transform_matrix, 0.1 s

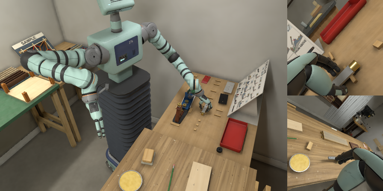R 398 -466 420, 0 0 -100, 87 -50 0, 81, tips 13 -10 103, 18 89 104, 3 90 105. L 476 306 22, 0 0 -100, -97 -26 0, 32, tips 13 -17 104, 20 -62 106, 5 -62 105. Base. Camera 972 -768 1081, -55 54 -63, 72 69 -5
right matrix: 0.497 0.868 0.003 0.398 0.868 -0.497 0.005 -0.466 0.005 0.000 -1.000 0.420; gripper: 0.081; thumb: 0.013 -0.010 0.103; index: 0.018 0.089 0.104; middle: 0.003 0.090 0.105
left matrix: 0.256 -0.967 -0.001 0.476 -0.967 -0.256 -0.001 0.306 0.001 0.001 -1.000 0.022; gripper: 0.032; thumb: 0.013 -0.017 0.104; index: 0.020 -0.062 0.106; middle: 0.005 -0.062 0.105
base: 0.000 0.000 0.000

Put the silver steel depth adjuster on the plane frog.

right matrix: 0.497 0.868 0.004 0.397 0.868 -0.497 0.004 -0.466 0.006 0.002 -1.000 0.420
left matrix: 0.256 -0.967 0.000 0.476 -0.967 -0.256 -0.001 0.306 0.001 0.000 -1.000 0.018
